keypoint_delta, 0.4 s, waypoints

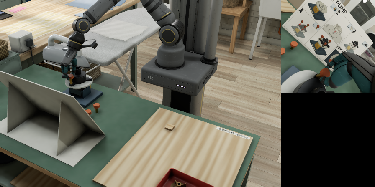R -293 680 1212, 1 100 1, -57 1 -82, 9, tips 10 24 104, 15 55 105, 5 37 56. Base. Camera 811, 0 53 85, 100 -1 0

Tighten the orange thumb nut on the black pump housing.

R500500501503499478498499519t505519494i502482494m500501498 B500500500
